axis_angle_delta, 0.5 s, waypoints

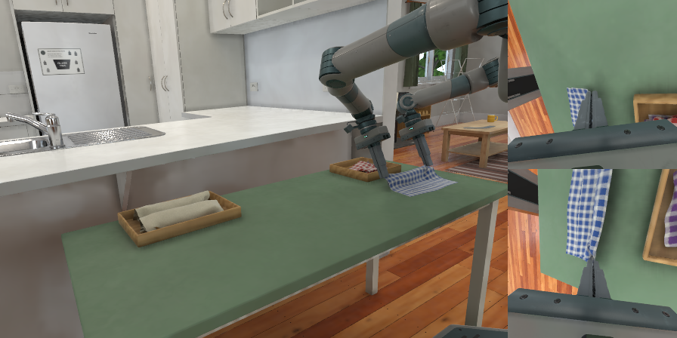R 504 -285 52, -45 3 -89, 89 -5 -45, 2. L 518 -29 52, -44 2 -90, 89 -5 -44, 2. Base. Camera -260 1013 413, 82 -51 -25, -54 -84 -5

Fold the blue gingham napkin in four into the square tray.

right position: 2.5 -0.1 -2.3; rotation: 0.59 0.80 -0.11 0.1; gripper: 0.4
left position: 2.4 -0.1 -2.3; rotation: 0.23 0.95 -0.22 0.2
base: 0.0 0.0 0.0
